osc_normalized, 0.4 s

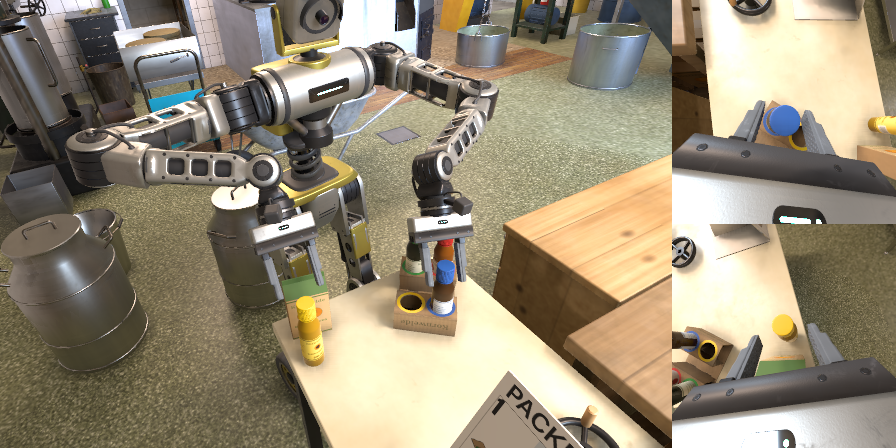R 422 -324 181, 56 -15 -82, -26 -97 0, 65. L 552 -81 137, 49 -29 -82, -51 -86 0, 52. Base. Camera 898 -568 696, -66 47 -59, 61 79 -7

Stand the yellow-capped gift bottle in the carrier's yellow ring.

[0.165, -0.030, -0.231, 0.000, 0.000, 0.000, -0.17, -0.209, 0.243, 0.311, 0.000, -0.010, 0.068, 0.00, 0.000, 0.000, 0.000]
